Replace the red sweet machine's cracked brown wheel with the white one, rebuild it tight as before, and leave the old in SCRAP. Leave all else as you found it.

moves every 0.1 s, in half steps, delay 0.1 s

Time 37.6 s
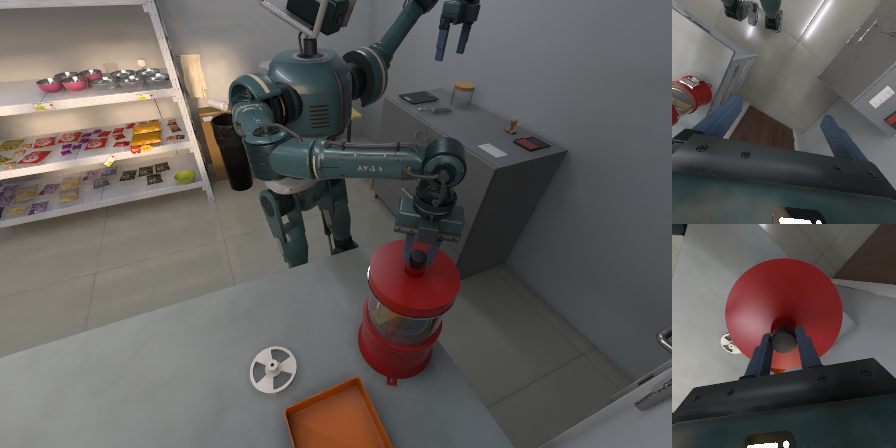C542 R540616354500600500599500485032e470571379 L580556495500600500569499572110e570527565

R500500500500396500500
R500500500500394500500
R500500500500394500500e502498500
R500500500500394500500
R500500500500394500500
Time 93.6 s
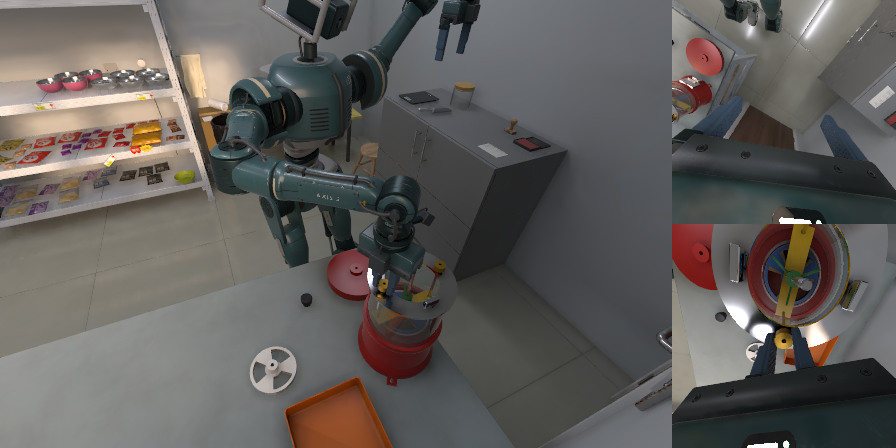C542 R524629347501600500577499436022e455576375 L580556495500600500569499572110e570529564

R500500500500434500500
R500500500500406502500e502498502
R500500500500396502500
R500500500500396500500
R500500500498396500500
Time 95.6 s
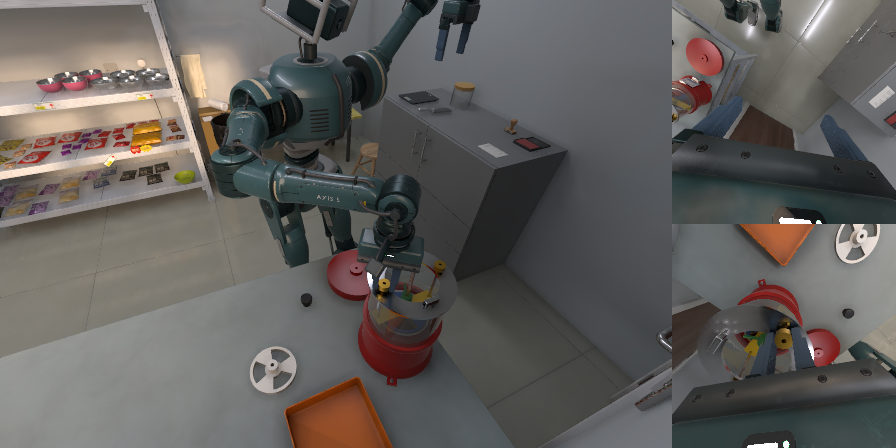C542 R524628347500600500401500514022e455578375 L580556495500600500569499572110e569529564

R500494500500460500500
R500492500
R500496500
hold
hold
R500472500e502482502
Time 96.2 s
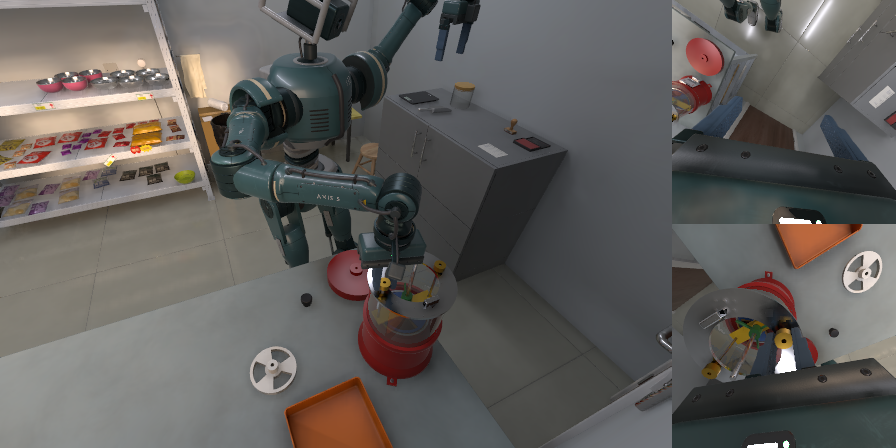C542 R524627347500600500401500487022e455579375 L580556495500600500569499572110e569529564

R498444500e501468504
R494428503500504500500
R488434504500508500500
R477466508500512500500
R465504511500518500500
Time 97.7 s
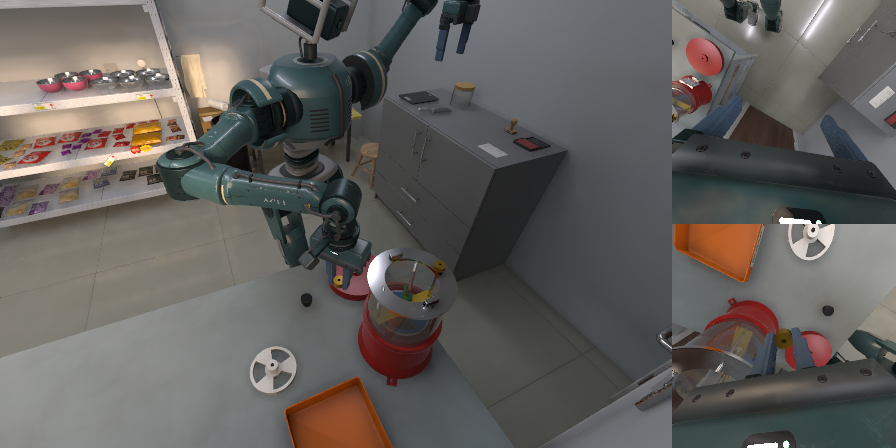C542 R501637355500600500413500549022e429581376 L580556495500600500569500572110e569529564

R467562511500534500500
R471558509500536500500
R471556509500536500500
R471558509500536500500
R471560509500536500500
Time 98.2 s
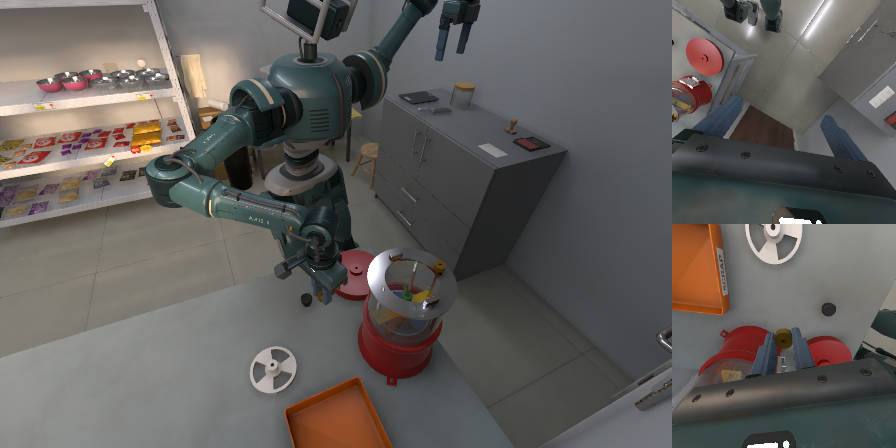C542 R492654358500600500434500575022e421587378 L580556495500600500569499572110e569529564

R473562510500534500500
R471562511500534500500
R471562511500536500500e485508506
R471562509500536500500e489510506
R471562509500536500500e489512506
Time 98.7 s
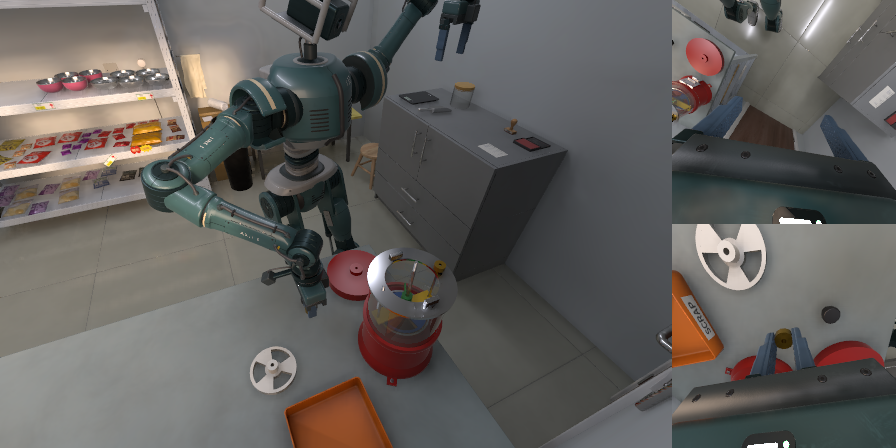C542 R484671360500600500464500593022e416591380 L580556495500600500569499572110e569529564

R471562509500536500500e491514505
R473560508500534500500e496510503
R477550508500528500500e498510502
R485536506500520500500
R490520504500512500500
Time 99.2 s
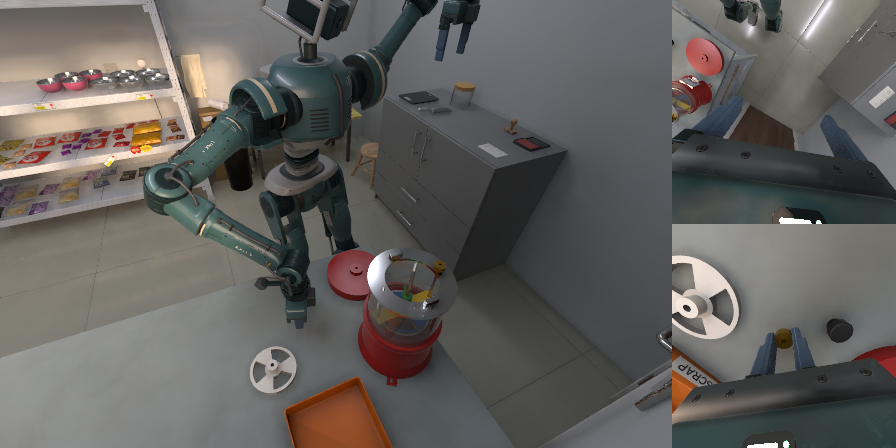C542 R476687363500600499495501600022e415594381 L580556495500600500569499572110e569529564

hold
hold
hold
R500512502
R500524502
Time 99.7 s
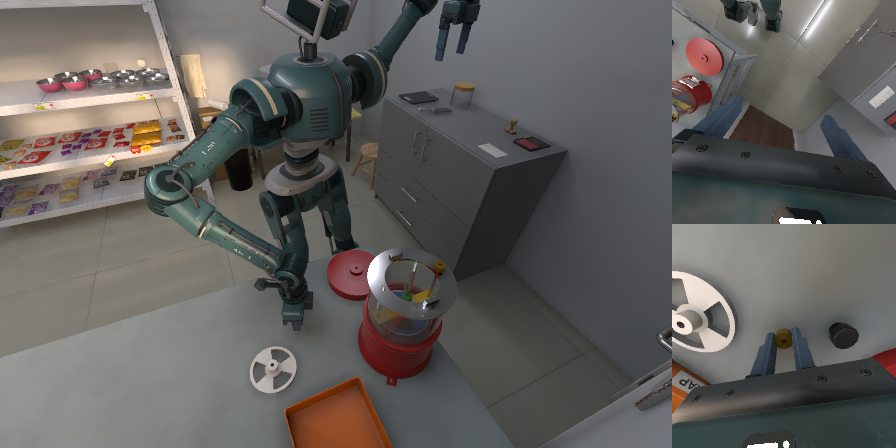C542 R475690363500600499500501600022e415595381 L580556495500600500569499572110e569529564

R500522500
R500516500500500500516
hold
hold
hold
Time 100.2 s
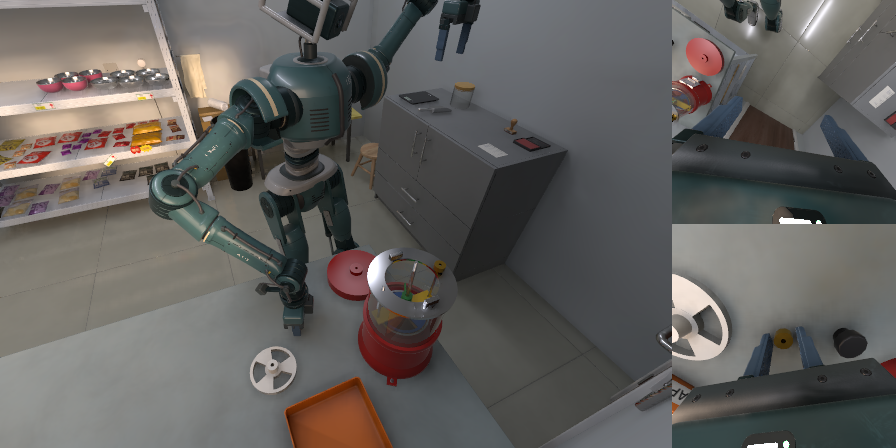C542 R475694363500600500500500600038e416597380 L580556495500600500569499572110e569529564

hold
hold
R500472500
R502440500500502500503
R514418500500514500500
R528404500502528500500
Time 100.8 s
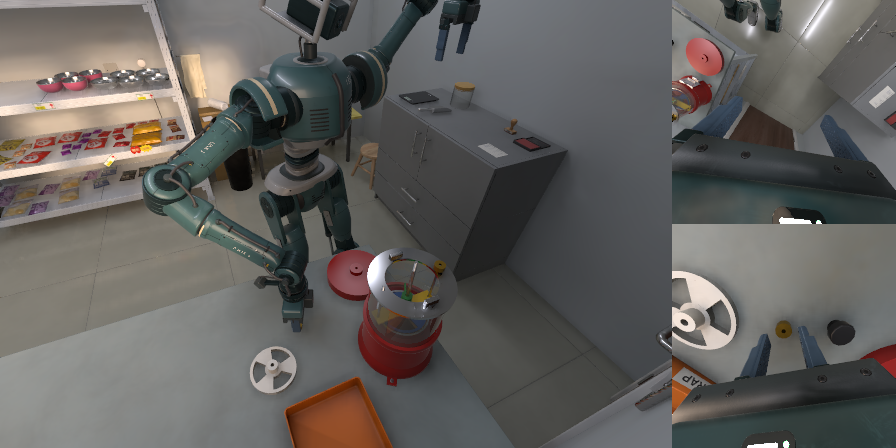C542 R476686363500600499502501600041e414595381 L580556495500600500569499572110e569529564

R538400498502546500500
R544404497500558500500
R548404499500560500500e526476486
R550404498502560500500
R550402498502560500500
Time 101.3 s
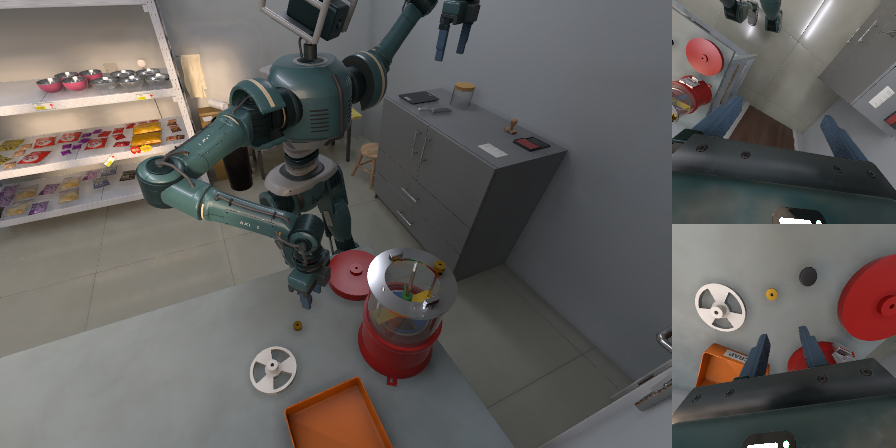C542 R487659363500600500548500588041e415589380 L580556495500600500569499572110e569529564

R550404498500560502500
R552406498500562502500
R554406498500566500500
R559410499500566500500
R564414498500562500500
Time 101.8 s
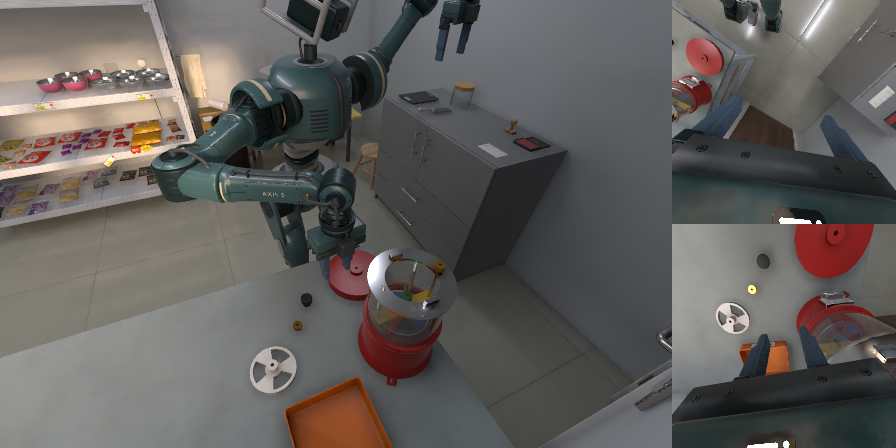C542 R502632362500600500589500545041e427582376 L580556495500600500569499572110e569529564

R575420499500558500500e576464492
R581430498500554500500e585462497
R591444498500556500500e594466504
R597458497500560500500e601474511
R603472496500560500500e606476520
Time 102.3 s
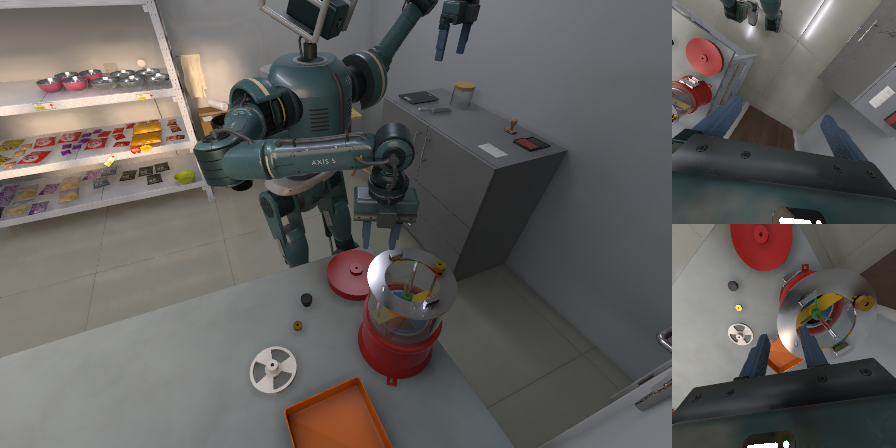C542 R524613362500600500600500491041e450573375 L580556495500600500569499572110e569529564

R607488496500560498500
R603510496498560498500
R597530497498560498500
R574540497498548498500
R548540497500534500500
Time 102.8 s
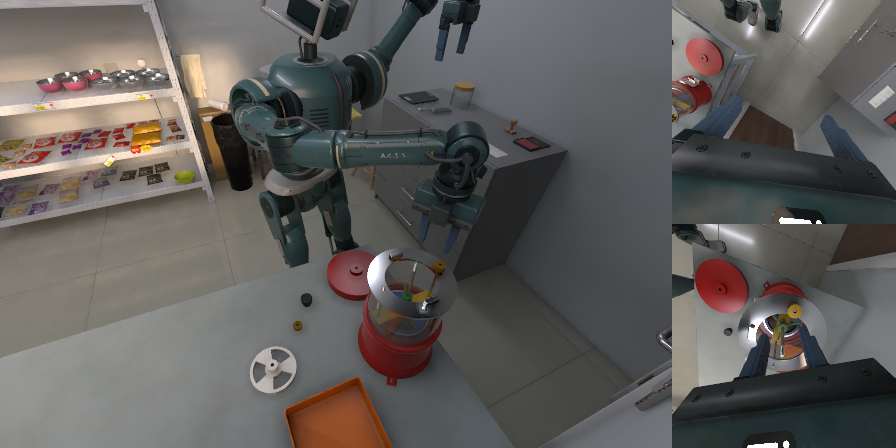C542 R552614362500600500579500439041e479570383 L580556495500600500569499572110e569529564

R522526497500518500500
hold
hold
hold
R500520500
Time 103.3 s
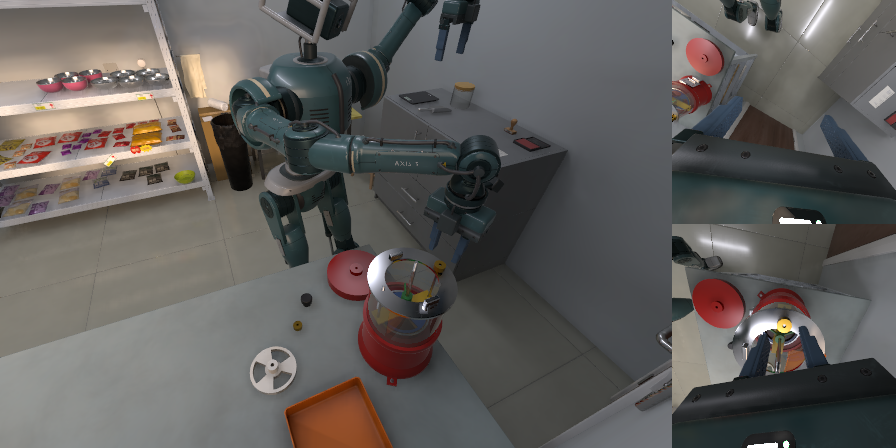C542 R556618361500600500572500430041e487573387 L580556495500600500569499572110e569529564

R500538500
R500544498
R500540498500502498500
R500532500
R500522500
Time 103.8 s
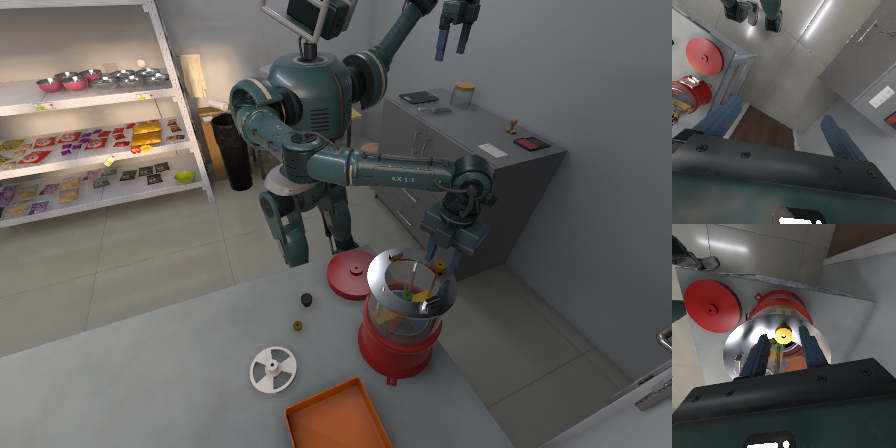C542 R556628361501600500571500430041e485577386 L580556495500600500569499572110e569529564

R500510500
hold
R500500500
R500500500500500500460
hold
hold
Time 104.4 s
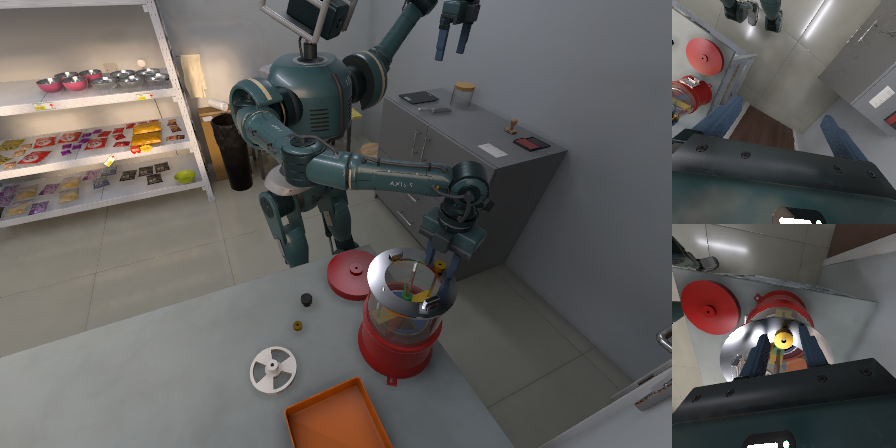C542 R556630361501600500571499430040e485579385 L580556495500600500569499572110e569529564

hold
hold
hold
R500500500500498500500
R500500500500494500500
R500500500500490500500
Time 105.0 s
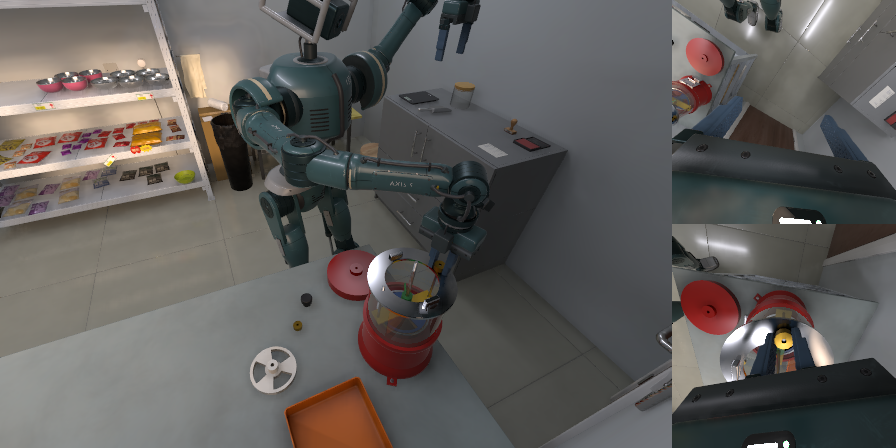C542 R556630361501600500572499430022e485579385 L580556495500600500569499572110e569529564

R500500500500492500500
hold
hold
R500500500498456500500e500492500
R500500500498412500500
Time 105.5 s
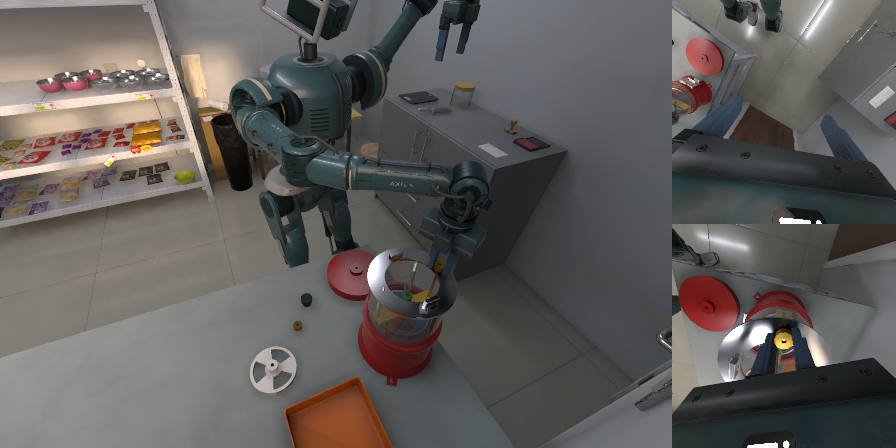C542 R556630361501600500575500434022e485579385 L580556495500600500569499572110e569529564

R500500500498396500500
R500500500498394500500
R500500500498394500500e498500500
R500500500498394500500
R500500500498394500500
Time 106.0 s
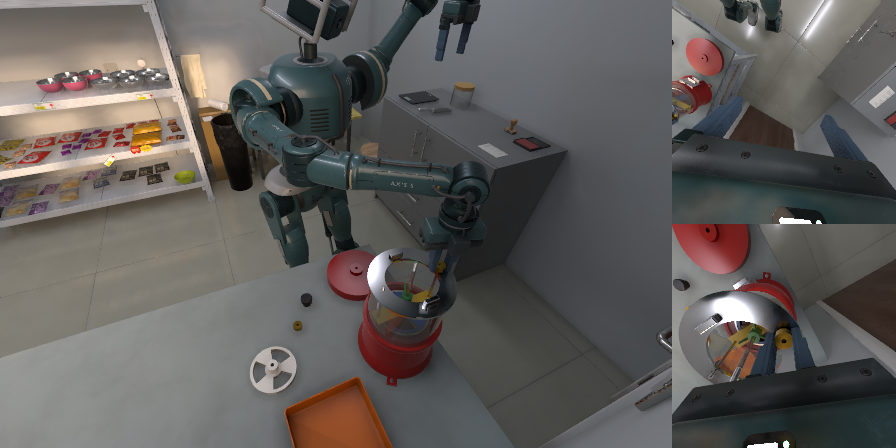C542 R556630361500600500598500520022e485579386 L580556495500600500569499572110e569529564

R500500500498394500500e498496500
R500500500498394500500
R500500500498394500500
R500500500498396500500
R500500500498396498500
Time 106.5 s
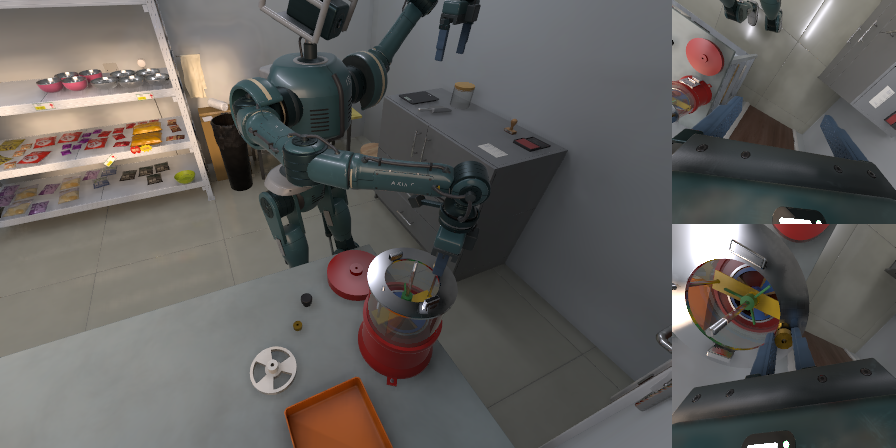C542 R556629361500600500536500593022e486579386 L580556495500600500569499572110e569529564

R500500500498394498500e493496497
R500500500498396500500
R500500500498396500500
R500500498498394500500
R500500498498394500500
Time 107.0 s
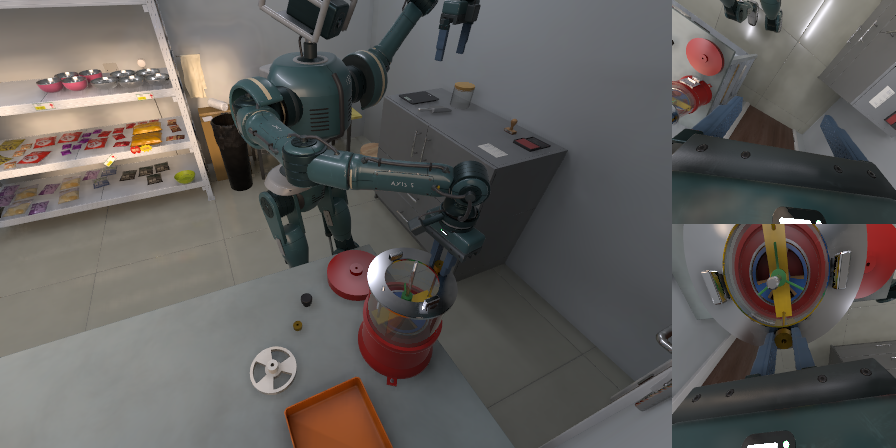C542 R556629361500600500442500581022e485579386 L580556495500600500569499572110e570529564

R500500498498396498500e496496499
R500500498498396498500
R500500498498396498500
R500500498498396498500
R500500498498396498500e495496497
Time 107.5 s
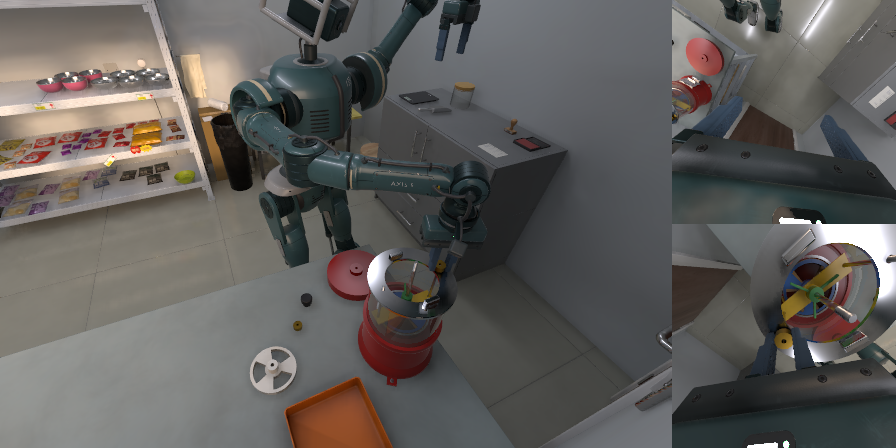C542 R556629361500600500400500495022e485580386 L580556495500600500569500572110e569529564

R500500498498394498500
R500500498498402498500
R500500500498440500500
R500500500500478500500
hold
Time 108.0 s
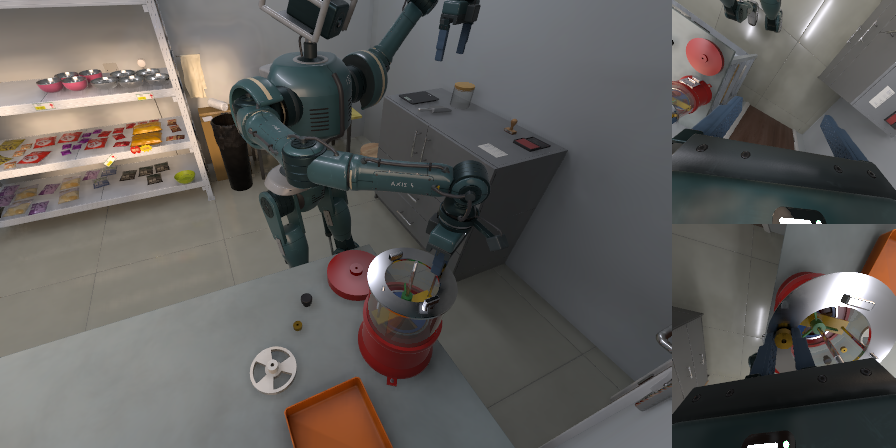C542 R556629361500600500438500421022e485580385 L580556495500600500569499572110e570529564

hold
R500500500500502500511
hold
hold
hold
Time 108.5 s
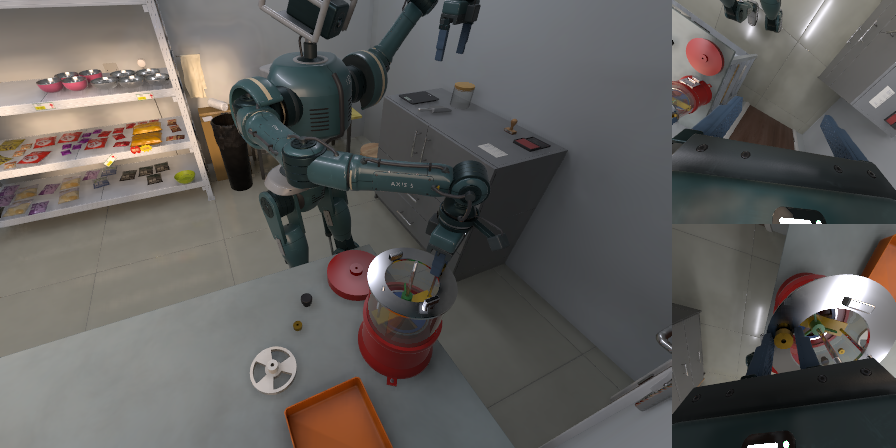C542 R556629361500600500439500420033e485580385 L580556495500600500569499572110e570529564

R500500500500506500500
R500500500500542500500
R500500500500582500500e496498501
R500500500500600498500
R500498498500602500500
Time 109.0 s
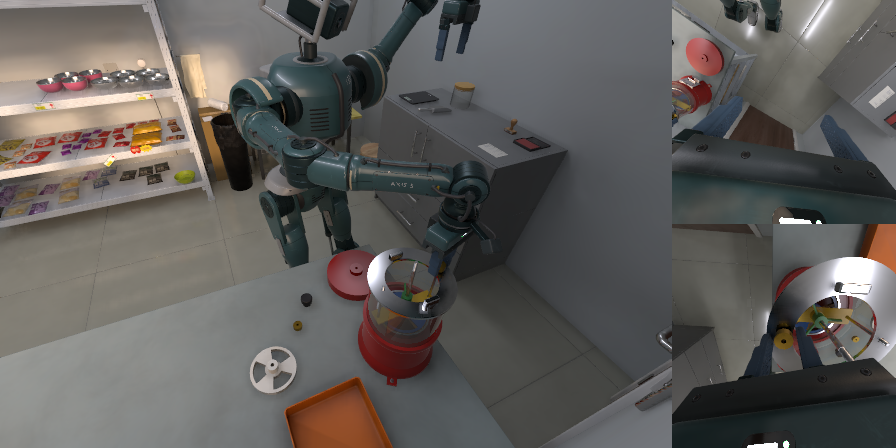C542 R556630361500600500417500444033e485580385 L580556495500600500569499572110e569529564

R500500500500604500500e504494501
R500502500500604500500
R500500500502604500500
R500498500502604500500
R500500500500602500500e500496500
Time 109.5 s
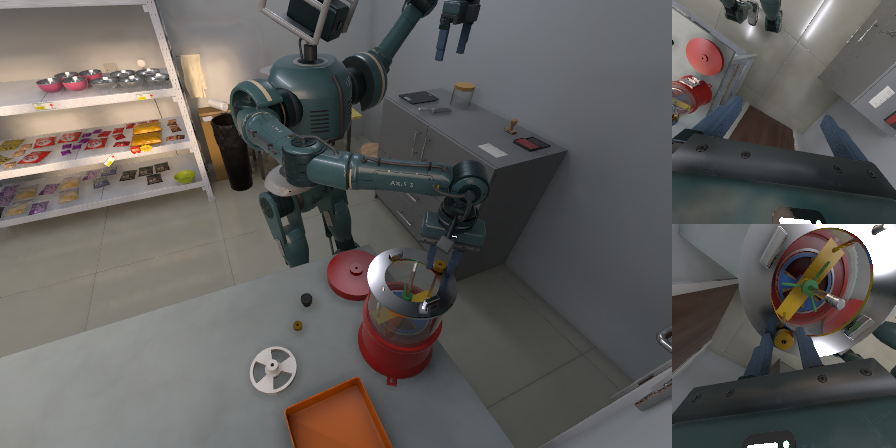C542 R556629361500600500407500537033e485579385 L580556495500600500569499572110e569529564

R500500500500602500500
R500500500500604500500
R500502500500604500500
R500500500502604500500e498498500
R500500502502604500500
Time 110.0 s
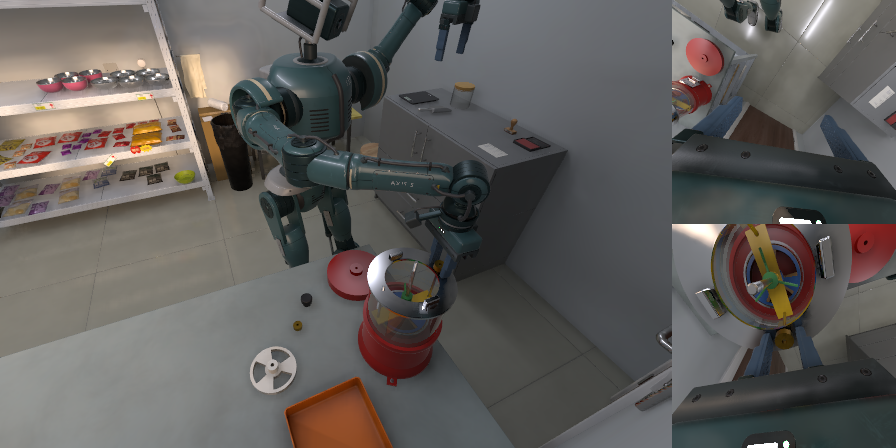C542 R556629361500600499479501598033e485579386 L580556495500600500569499572110e569529564

R500500500500604500500
R500502500500602500500e496498501
R500500500500602498500
R500498500500604500500
R500500500502604500500
